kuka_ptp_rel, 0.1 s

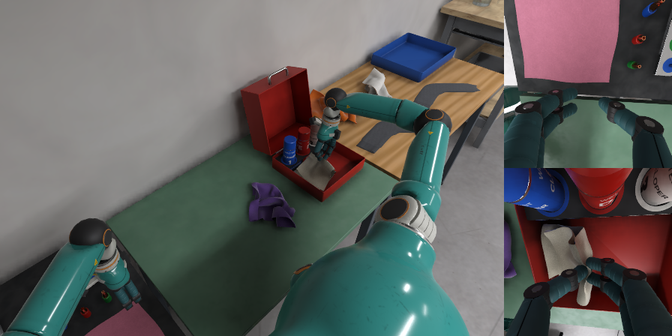R joints 74 98 -60 88 -72 80 -80, 467 -485 86, 0 13 -99, 0 -99 -13, 0, tips 0 -9 143, 12 5 145, -12 4 145. L joints 123 88 -96 112 -72 83 48, 451 294 161, -1 0 -100, 100 0 -1, 28, tips 0 23 146, 12 -22 147, -12 -22 147. Torso joints 426. Base. Camera -43 319 948, 53 -48 -70, -69 -73 -2

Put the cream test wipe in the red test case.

R: PTP_REL {A1 -1.26, A2 -0.56, A3 -0.29, A4 -3.06, A5 1.08, A6 -0.49, A7 -3.26}
L: GRIP(28.6)
